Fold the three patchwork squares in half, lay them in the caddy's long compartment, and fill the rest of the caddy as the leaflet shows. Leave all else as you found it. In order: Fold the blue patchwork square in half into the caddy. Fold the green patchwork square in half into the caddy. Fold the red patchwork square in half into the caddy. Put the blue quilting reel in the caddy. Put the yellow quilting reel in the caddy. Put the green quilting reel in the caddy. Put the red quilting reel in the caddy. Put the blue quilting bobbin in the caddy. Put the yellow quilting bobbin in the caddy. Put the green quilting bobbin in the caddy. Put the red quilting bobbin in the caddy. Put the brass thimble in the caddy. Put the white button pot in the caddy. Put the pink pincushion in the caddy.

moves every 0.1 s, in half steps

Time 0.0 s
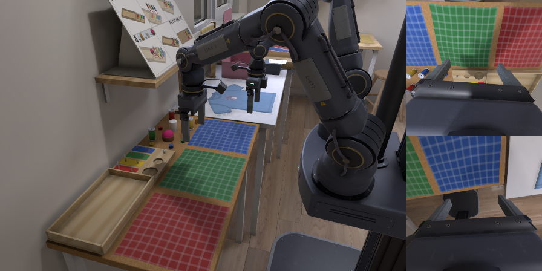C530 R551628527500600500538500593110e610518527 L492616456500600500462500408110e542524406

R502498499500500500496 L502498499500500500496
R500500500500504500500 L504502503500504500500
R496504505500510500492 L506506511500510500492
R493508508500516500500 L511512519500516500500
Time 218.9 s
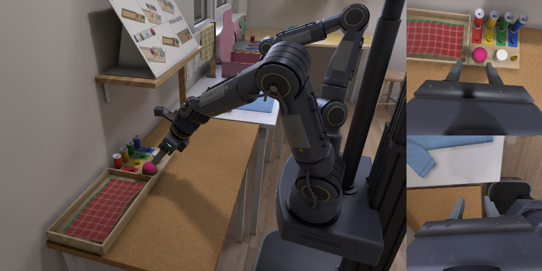C530 R561632556491600503595509470046e635546528 L462638452442580519531500595061e541548394

L527466462505500518540
L527466462506500519535
L527468462505500518500
L524474469505500513500
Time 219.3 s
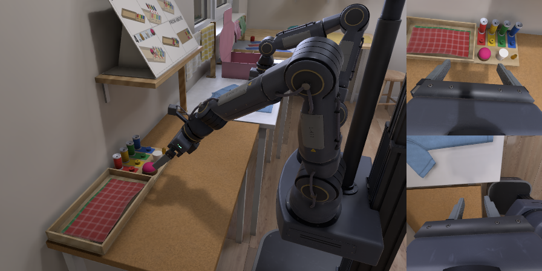C530 R561632556491600503595509470046e635546528 L468631445432570522531500595110e553545387

L517480477503500510500
L508490486501500506500
hold
hold
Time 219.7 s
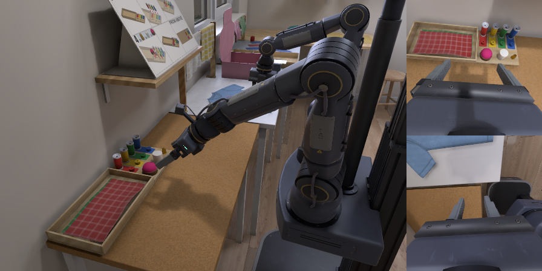C530 R561632556491600503595509470046e635546528 L470629442429567523531500595110e558544384

hold
hold
hold
hold
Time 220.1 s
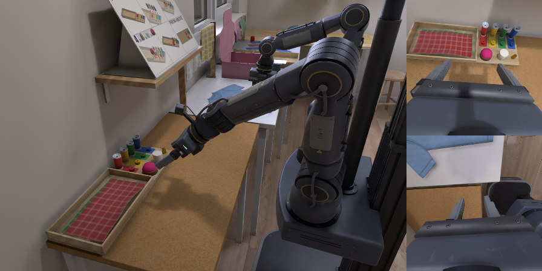C530 R561632556491600503595509470046e635546528 L470629442429567523531501595110e558544384

hold
hold
hold
hold
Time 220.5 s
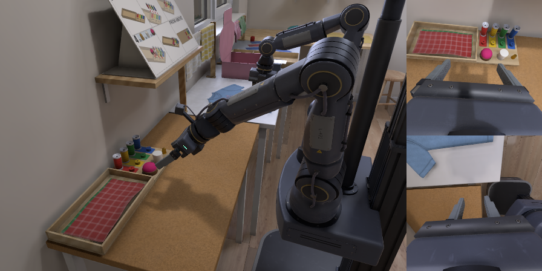C530 R561632556491600503595509470046e635546528 L470629442429567523531501595110e558544384

done
